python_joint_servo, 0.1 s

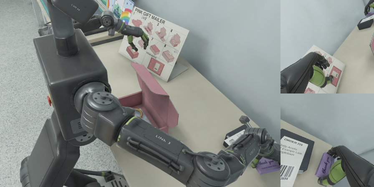R joints 75 59 -94 79 54 -43 52, 597 -412 878, 2 0 -100, 97 -24 2, 80, tips 15 0 124, 21 94 125, 4 96 125, -13 96 122, -28 90 109. L joints -18 66 22 123 75 -49 -4, 436 343 1001, 28 -12 -95, -86 41 -31, 30, tips 15 -24 125, 21 -69 125, 4 -70 126, -12 -70 122, -28 -72 109. Torso joints 455. Base. Camera -70 -728 1733, 32 68 -66, 90 -43 -1
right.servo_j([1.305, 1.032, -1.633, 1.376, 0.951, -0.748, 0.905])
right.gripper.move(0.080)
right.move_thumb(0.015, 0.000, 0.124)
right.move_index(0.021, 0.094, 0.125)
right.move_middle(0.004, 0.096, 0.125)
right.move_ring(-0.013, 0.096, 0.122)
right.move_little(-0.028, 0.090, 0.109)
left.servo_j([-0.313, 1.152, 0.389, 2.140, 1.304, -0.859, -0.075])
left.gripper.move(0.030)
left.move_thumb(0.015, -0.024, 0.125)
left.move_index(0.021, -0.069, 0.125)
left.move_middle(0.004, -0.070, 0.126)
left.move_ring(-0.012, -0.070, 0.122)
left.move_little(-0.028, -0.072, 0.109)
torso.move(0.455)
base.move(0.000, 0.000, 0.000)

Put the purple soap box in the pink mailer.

right.servo_j([1.307, 1.052, -1.631, 1.409, 0.934, -0.755, 0.923])
right.gripper.move(0.066)
right.move_thumb(0.015, 0.016, 0.124)
right.move_index(0.021, 0.086, 0.126)
right.move_middle(0.004, 0.092, 0.125)
right.move_ring(-0.013, 0.094, 0.122)
right.move_little(-0.028, 0.091, 0.109)
left.servo_j([-0.342, 1.132, 0.430, 2.159, 1.305, -0.873, -0.083])
left.move_thumb(0.015, -0.024, 0.124)
left.move_middle(0.004, -0.070, 0.125)
base.move(-0.029, 0.003, -0.002)
